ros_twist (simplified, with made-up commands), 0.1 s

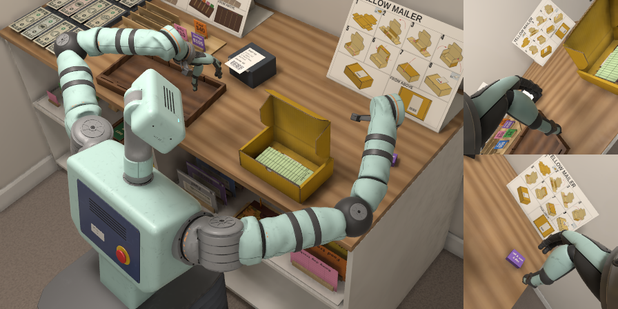R 710 -245 951, -1 1 -100, 96 29 0, 56, tips 13 5 104, 18 74 105, 3 73 105. L 491 221 1033, -1 0 -100, -99 12 1, 70, tips 13 2 105, 18 -81 105, 4 -80 105. Base. Camera -408 -902 2230, 45 52 -72, 70 -71 -8

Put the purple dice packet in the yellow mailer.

right_twist: {linear: {x: 0.000, y: 0.000, z: 0.000}, angular: {x: 0.00, y: 0.00, z: 0.00}}
right_gripper: {position: 0.057}
right_thumb: {thumb_x: 0.000, thumb_y: 0.000, thumb_z: 0.000}
right_index: {index_x: 0.000, index_y: 0.000, index_z: 0.000}
right_middle: {middle_x: 0.000, middle_y: 0.000, middle_z: 0.000}
left_twist: {linear: {x: 0.000, y: 0.000, z: 0.000}, angular: {x: 0.00, y: 0.00, z: 0.00}}
left_gripper: {position: 0.070}
left_thumb: {thumb_x: 0.000, thumb_y: 0.000, thumb_z: 0.000}
left_index: {index_x: 0.000, index_y: 0.000, index_z: 0.000}
left_middle: {middle_x: 0.000, middle_y: 0.000, middle_z: 0.000}
cmd_vel: {linear: {x: 0.012, y: -0.115}, angular: {z: 0.20}}
